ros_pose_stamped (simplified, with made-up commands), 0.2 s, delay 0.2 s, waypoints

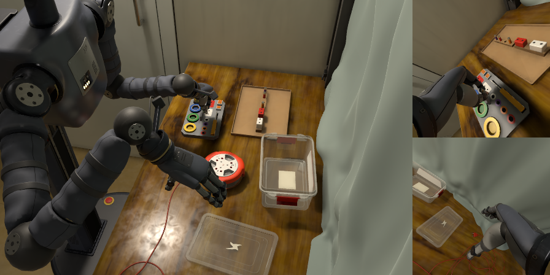R 490 -312 383, 0 0 -100, 100 0 0, 96, tips 15 -12 123, 21 106 124, 4 106 125, -13 107 122, -28 104 102. L 388 292 76, 2 6 -100, -29 -95 -6, 0, tips 15 -37 124, 16 -56 126, 6 -45 63, -10 -43 56, -22 -42 51. Base. Camera 646 -854 1123, -16 68 -72, 98 19 -4
right_pose: {position: {x: 0.4897, y: -0.3123, z: 0.3827}, orientation: {x: -0.707, y: -0.707, z: 0.000, w: 0.000}}
right_gripper: {position: 0.0960}
right_thumb: {thumb_x: 0.0149, thumb_y: -0.0120, thumb_z: 0.1231}
right_index: {index_x: 0.0211, index_y: 0.1056, index_z: 0.1242}
right_middle: {middle_x: 0.0039, middle_y: 0.1063, middle_z: 0.1253}
right_ring: {ring_x: -0.0125, ring_y: 0.1067, ring_z: 0.1216}
right_little: {little_x: -0.0281, little_y: 0.1044, little_z: 0.1022}
left_pose: {position: {x: 0.3880, y: 0.2923, z: 0.0764}, orientation: {x: -0.989, y: 0.147, z: -0.004, w: 0.031}}
left_gripper: {position: 0.0000}
left_thumb: {thumb_x: 0.0150, thumb_y: -0.0367, thumb_z: 0.1244}
left_index: {index_x: 0.0165, index_y: -0.0564, index_z: 0.1260}
left_middle: {middle_x: 0.0064, middle_y: -0.0450, middle_z: 0.0631}
left_ring: {ring_x: -0.0098, ring_y: -0.0427, ring_z: 0.0557}
left_little: {little_x: -0.0219, little_y: -0.0419, little_z: 0.0507}
base: {forward: 0.0000, left: 0.0000, turn_left: 0.000}

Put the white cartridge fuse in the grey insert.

right_pose: {position: {x: 0.4901, y: -0.3117, z: 0.3827}, orientation: {x: -0.707, y: -0.707, z: 0.000, w: 0.000}}
left_pose: {position: {x: 0.3882, y: 0.2921, z: 0.0594}, orientation: {x: -0.988, y: 0.150, z: -0.005, w: 0.026}}
left_thumb: {thumb_x: 0.0177, thumb_y: -0.0478, thumb_z: 0.1214}
left_index: {index_x: 0.0183, index_y: -0.0453, index_z: 0.1225}
left_ring: {ring_x: -0.0098, ring_y: -0.0429, ring_z: 0.0554}
left_little: {little_x: -0.0213, little_y: -0.0411, little_z: 0.0513}
base: {forward: 0.0000, left: 0.0001, turn_left: 0.000}
